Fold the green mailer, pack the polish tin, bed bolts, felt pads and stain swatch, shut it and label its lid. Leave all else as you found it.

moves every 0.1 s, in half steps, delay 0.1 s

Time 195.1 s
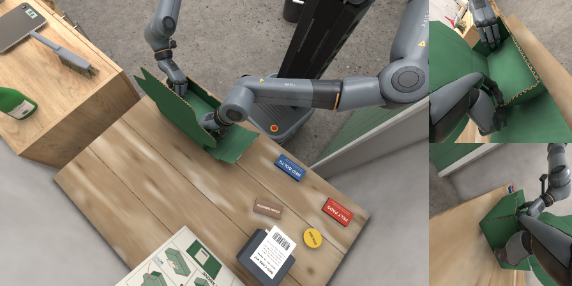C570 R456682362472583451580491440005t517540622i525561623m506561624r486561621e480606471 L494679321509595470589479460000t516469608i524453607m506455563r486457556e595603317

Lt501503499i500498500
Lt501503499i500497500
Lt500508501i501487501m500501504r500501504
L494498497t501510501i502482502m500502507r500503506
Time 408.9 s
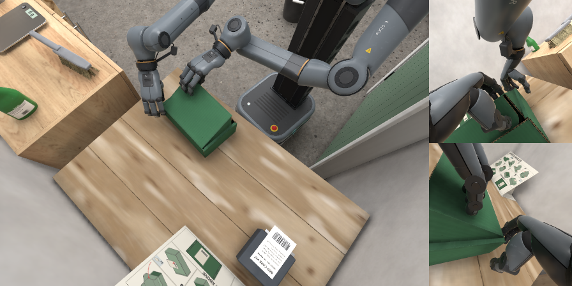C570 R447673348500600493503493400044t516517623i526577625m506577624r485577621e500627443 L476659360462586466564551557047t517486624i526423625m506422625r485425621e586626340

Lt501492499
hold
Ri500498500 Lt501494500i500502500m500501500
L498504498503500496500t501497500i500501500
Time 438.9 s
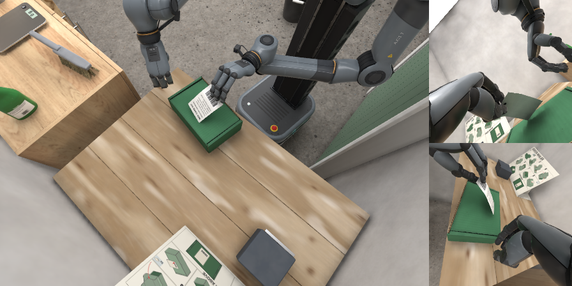C570 R453655367497598517519518403010t516533623i525561625m506560624r486561621e491622457 L494646344451556433545582536000t517461623i524447623m506450625r487452620e613646365

R490500511 L459482520493488495500e433492505
L476490513e461494505
L491496505498498498500
hold
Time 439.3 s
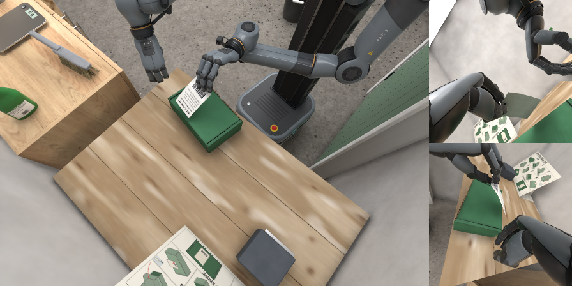C570 R451655370496598517522518404010t516533623i525561625m506560624r486561621e491622458 L487643348459555427545582536000t517461623i524447623m506450625r487452620e604645366

L502500500
hold
hold
hold
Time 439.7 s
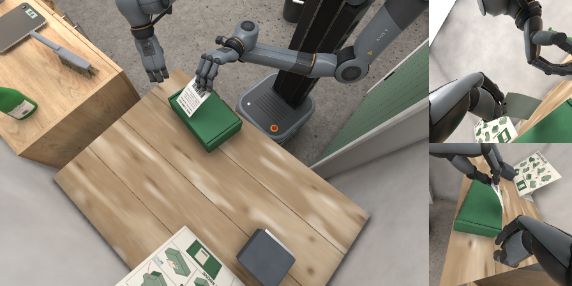C570 R451655370496598517522518404010t516533623i525561625m506560624r486561621e491622457 L487642348459555427545582535000t517461623i524447623m506450625r487452620e604645366

L502498500
hold
hold
L500502500
L502512502493498495500
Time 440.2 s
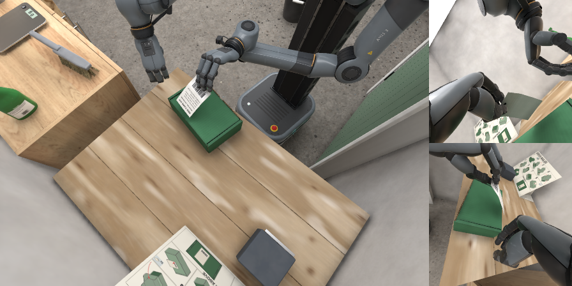C570 R451655370496598517522518404010t516533623i525561625m506560624r486561621e491622457 L487642348459555427545582536000t517461623i524447623m506450625r487452620e604645366

L503522507485498490500
L503526507484498488500
L503528507486498486500
L505526507491498491500t500492497i500505499m500504497
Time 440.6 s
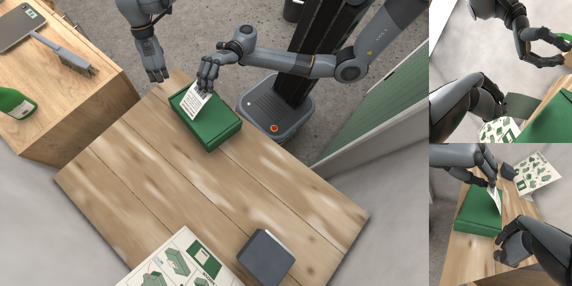C570 R451655370496598517522518404010t516533623i525561625m506560624r486561621e491622457 L488647349464550421551581528000t517461623i524447623m506450625r487452620e603644365

L507526507496500497500
L509526507
L511524508
L511524508
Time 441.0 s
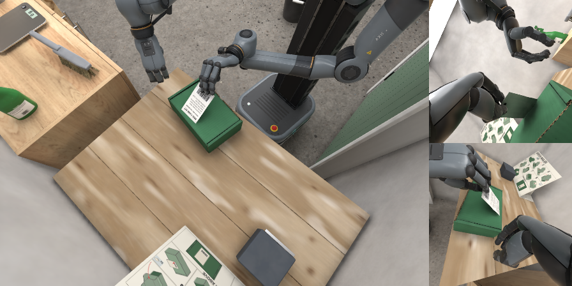C570 R451655370496598517522518404010t516533623i525561625m506560624r486561621e491622457 L490653351465548420553581526000t517461623i524448624m506450624r487452620e604645366

L509524507
L509524507
L507524505
L506520503
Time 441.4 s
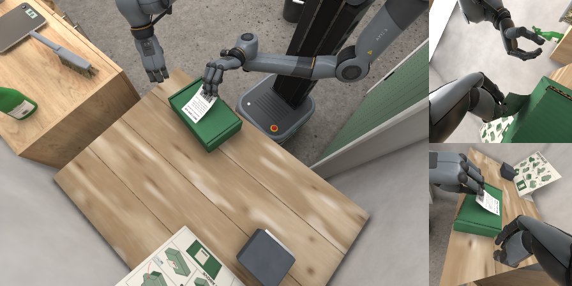C570 R451655370496598517522518404010t516533623i525561625m506560624r486561621e491622457 L491658352465548420553581526000t517461623i524448624m506450624r487452620e605645367

L504516503
L504508503
L502502502
hold
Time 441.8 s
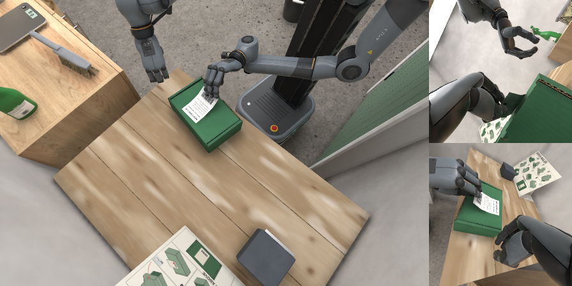C570 R451655370496598517522518404010t516533623i525561625m506560624r486561621e491622457 L492660353465548420553581526000t517461623i524448624m506450624r487452620e606645367

hold
R525502477501488494500 L500500500500502500500
R551504455504478488500 L500500500500506500500
R563504444504476488500 L502502500500508500500
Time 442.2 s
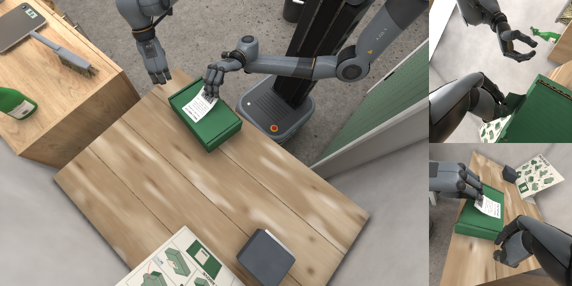C570 R455655367498598518529518406010t516533623i525561625m506560624r486561621e491621456 L492660353465548420553581525000t517461623i524448624m506450624r487452620e606645367

R563504444503476490500 L502502498500508500500
R561506444503480492500
R557508443503484496500
R555512443500488498500
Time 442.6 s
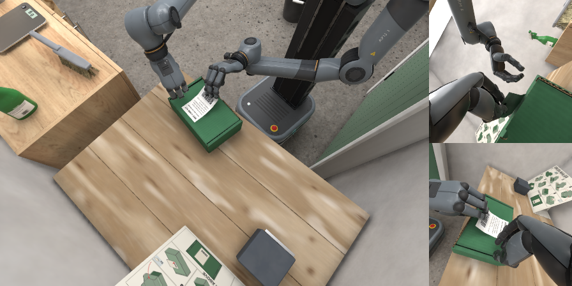C570 R468657354501598521544518412010t516533623i525561625m506560624r486561621e492619444 L492661353461548422554581523000t517461623i524448624m506450624r487452620e608645365

R550518447498490500500 Lt501492498m500503499
R538524459498494500500
R522528477
R507518491
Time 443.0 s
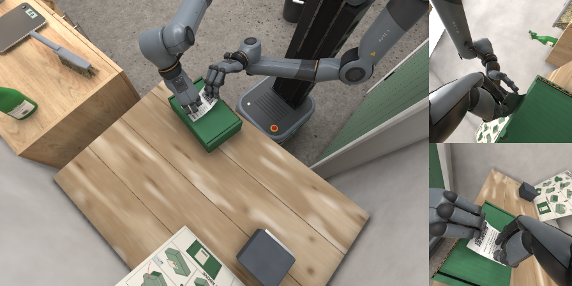C570 R478661344500598521550518415010t516533623i525561625m506560624r486561621e495618435 L492661353461548422554581523000t517461623i524448624m506449625r487452620e608645365

hold
hold
hold
R500502500
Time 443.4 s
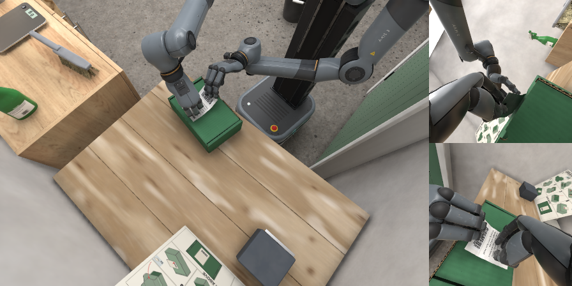C570 R478663344501598520550517415010t516533623i525561625m506560624r486561621e496619434 L492661353461548422554581523000t517461623i524448624m506449625r487452620e608645365

R500506500
R500512500
R500514500
R502514502
